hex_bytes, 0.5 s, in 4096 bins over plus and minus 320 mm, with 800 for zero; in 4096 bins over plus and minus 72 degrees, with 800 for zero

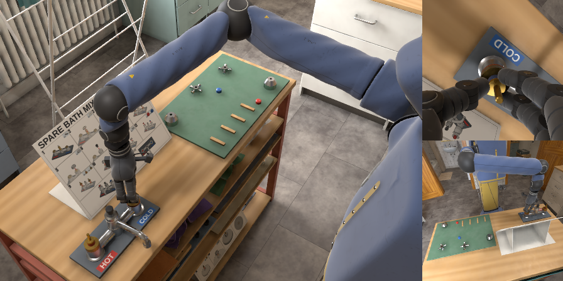R -250 1089 776, 3 100 -6, 2 -6 -100, 7, tips 0 -15 175, 15 16 177, -15 14 177. Base. Camera 1192, -1 74 67, 100 1 0

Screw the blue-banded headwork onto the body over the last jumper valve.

81B8098027DA7A6D33FFA8007F7805800800800800800800800800800
